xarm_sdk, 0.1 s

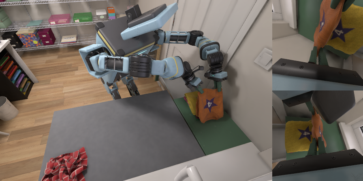R 588 173 958, 64 35 -68, 76 -41 51, 7. L 657 273 958, 53 -8 -84, -75 41 -52, 8. Base. Camera 719 -510 1553, -51 46 -73, 67 74 0
right.set_servo_cartesian([587.8, 172.7, 957.8, 143.5, -31.7, 82.9])
right.set_gripper_position(53)
left.set_servo_cartesian([656.9, 273.1, 958.4, -148.5, 9.2, -112.8])
left.set_gripper_position(59)
base.move(0.0, 0.0, 0.0)

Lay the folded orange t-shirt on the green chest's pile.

right.set_servo_cartesian([582.6, 175.9, 954.7, 143.1, -31.8, 83.3])
right.set_gripper_position(52)
left.set_servo_cartesian([651.5, 275.8, 955.4, -148.2, 9.3, -112.4])
left.set_gripper_position(56)
base.move(-0.1, -0.2, 0.0)
